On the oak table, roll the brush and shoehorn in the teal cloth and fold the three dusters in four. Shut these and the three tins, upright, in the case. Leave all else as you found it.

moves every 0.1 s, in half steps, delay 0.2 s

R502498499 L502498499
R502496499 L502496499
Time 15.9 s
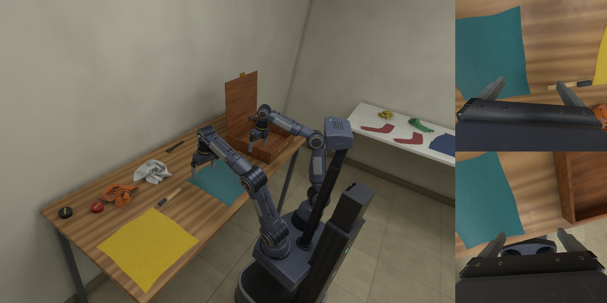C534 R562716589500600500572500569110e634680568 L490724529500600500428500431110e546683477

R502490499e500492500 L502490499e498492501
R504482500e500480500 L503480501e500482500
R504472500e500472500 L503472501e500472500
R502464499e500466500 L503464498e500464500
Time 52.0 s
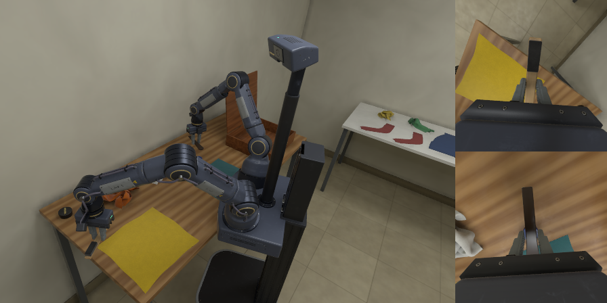C534 R473730607500600500579500562027e523616582 L407718414500600500400500505021e478626417

R522496471500462500500
R525498472500460500500
R525498472500460500500
R525498472500462500500
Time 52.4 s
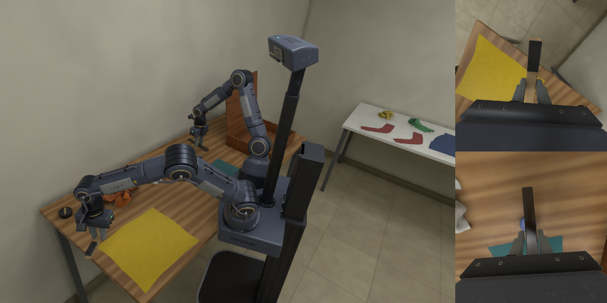C534 R477729602500600500561500580027e527614581 L407718414500600500400500505021e478626417

R523498473500462500500
R523498473498462501500
R526498473498462501500
R526500473500462500500
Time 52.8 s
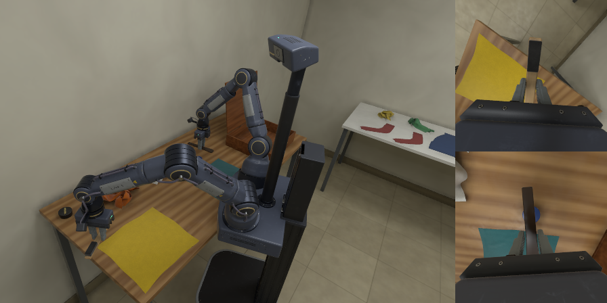C534 R481729596500600500535500594027e531612581 L407718414500600500400500505021e478626417

R523502473500462500500
R522504471500460500500
R523504473500460500500
R524504474500460500500
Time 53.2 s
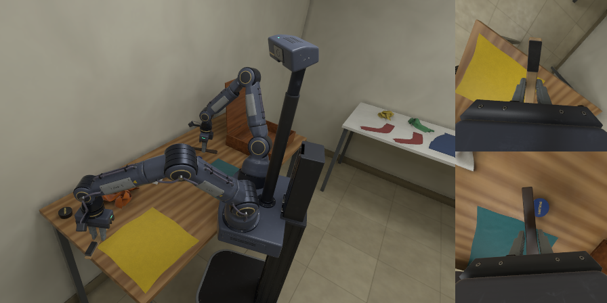C534 R487729589499600500503500600027e536610580 L407718414500600500400500505021e478626417

R523506473500462500500
R523508473500462500500
R525508472500460500500
R526510473500462500500
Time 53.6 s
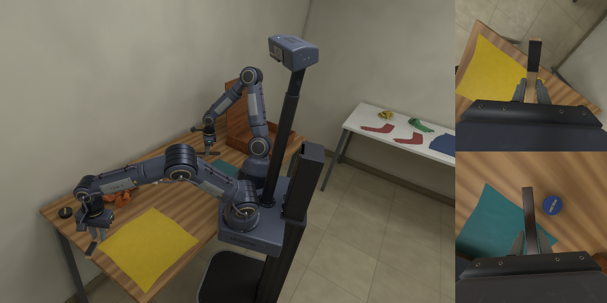C534 R491731584500600500478500598027e538609580 L407718414500600500400500505021e478626417

R529512474500462500500
R531514473500462500500
R531514473500462500500
R532518472500460500500
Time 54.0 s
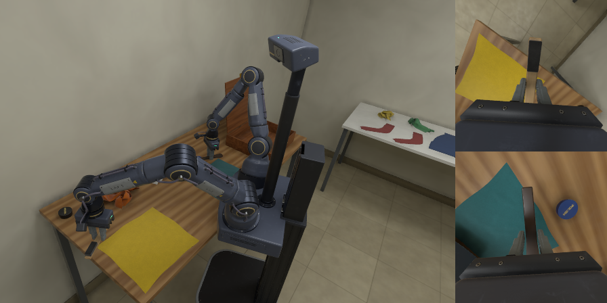C534 R497734577500600500448500585027e539609580 L407718414500600500400500505021e478626417

R532522472500462500500
R533538474500464500500
R534550475500468500500
R530548480500476500500
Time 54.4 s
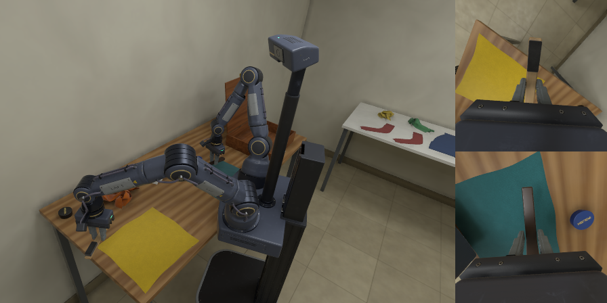C534 R502738572500600500428500569027e538609580 L407718414500600500400500505021e478626417

R521536485498484501500
R514520492498490501500
hold
R503500501
